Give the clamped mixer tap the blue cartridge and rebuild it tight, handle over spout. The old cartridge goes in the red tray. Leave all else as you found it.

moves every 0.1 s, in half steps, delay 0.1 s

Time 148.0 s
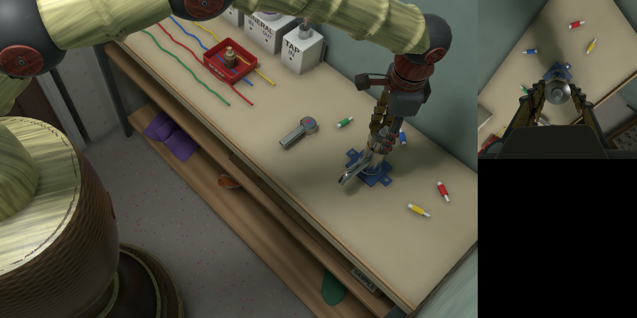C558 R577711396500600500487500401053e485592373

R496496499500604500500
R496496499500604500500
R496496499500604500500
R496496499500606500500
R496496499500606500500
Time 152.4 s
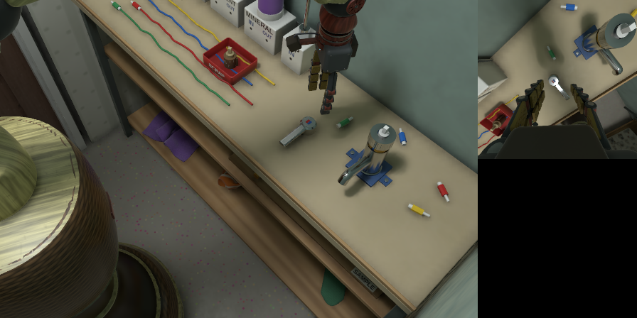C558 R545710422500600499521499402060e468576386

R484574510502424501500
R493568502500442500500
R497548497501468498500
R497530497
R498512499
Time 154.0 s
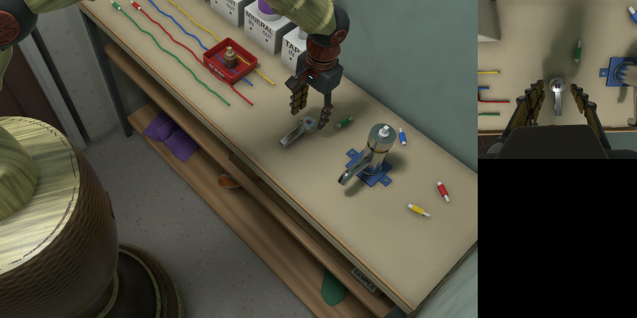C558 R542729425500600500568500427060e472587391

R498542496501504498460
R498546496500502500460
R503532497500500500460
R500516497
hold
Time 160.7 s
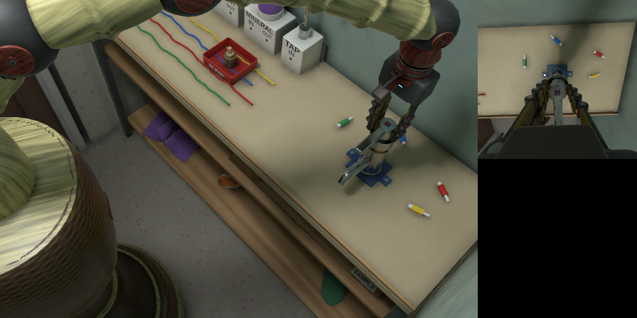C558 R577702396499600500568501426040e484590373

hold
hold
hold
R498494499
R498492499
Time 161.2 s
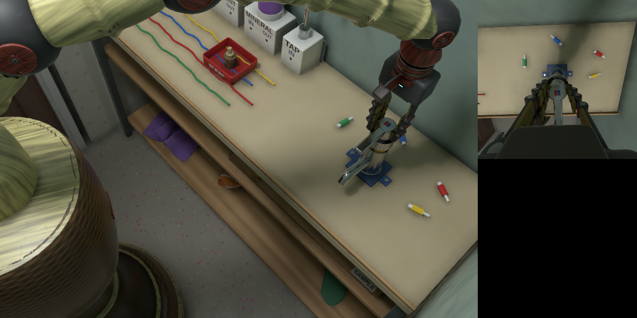C558 R577702396499600500568501426040e484589373

hold
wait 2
R498496499
R498500499501500498518
hold
hold
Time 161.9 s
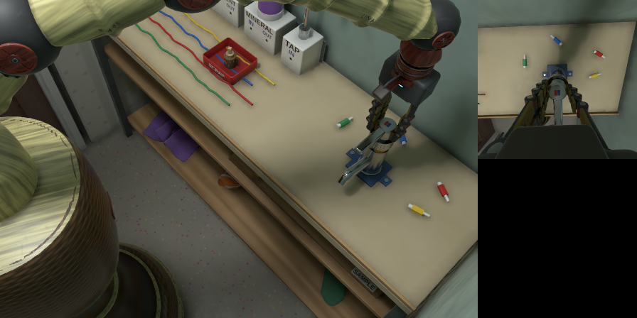C558 R577702396499600500568501426040e483588373

hold
hold
hold
R496494499
R497478497
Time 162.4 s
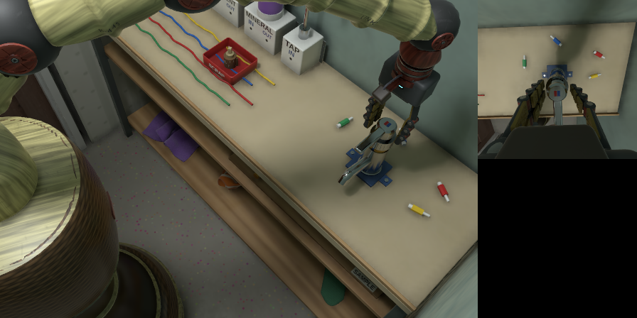C558 R577703396500600501568501426058e483588373

R497460497500500500537
R496436499
R488422498
R472418493
R453426488
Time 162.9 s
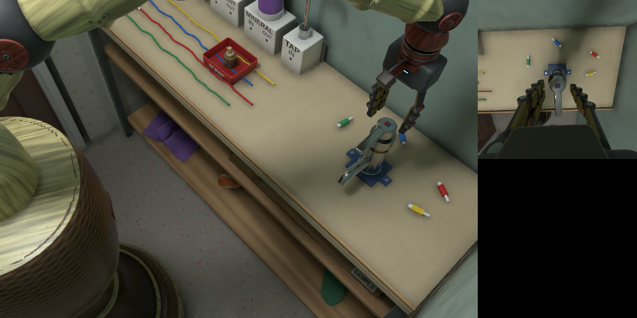C558 R576690396500600501568500426058e480581372

R443434484
R443442484
R453458488499500502500
R466472491
R483486496
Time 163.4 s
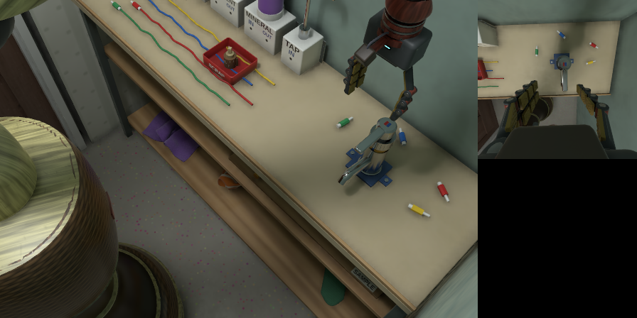C558 R563674393501600501568500426091e467565369

R494494498
hold
hold
hold
hold
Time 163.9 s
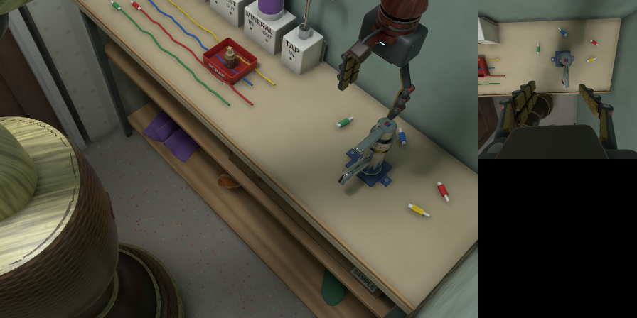C558 R561673392500600500568500426095e465563369

R497496497
R497494497
hold
hold
hold
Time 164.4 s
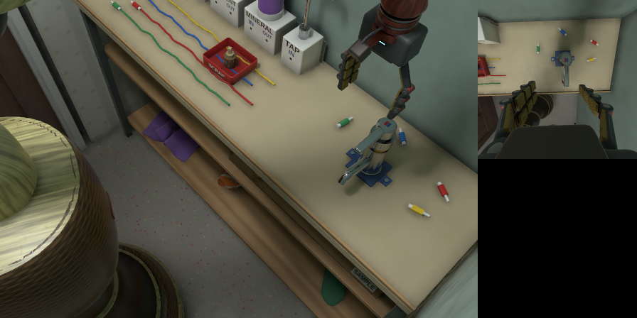C558 R561672392500600500568500426095e465563369

hold
hold
hold
hold
hold
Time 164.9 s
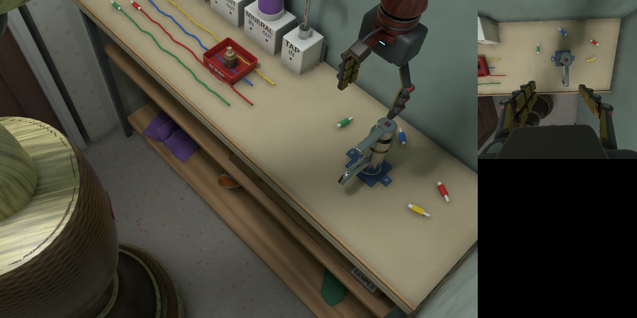C558 R561672392500600500568500426095e465563369

hold
hold
hold
hold
hold
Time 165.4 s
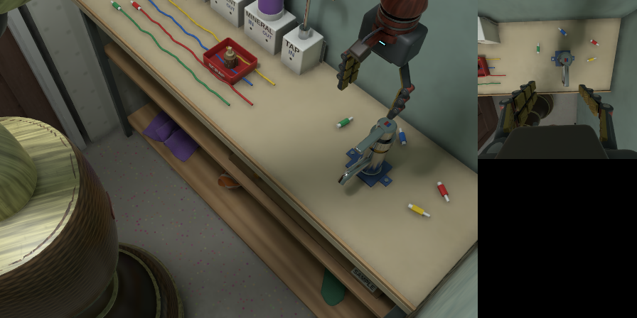C558 R561672392500600500568500426095e465563369

done
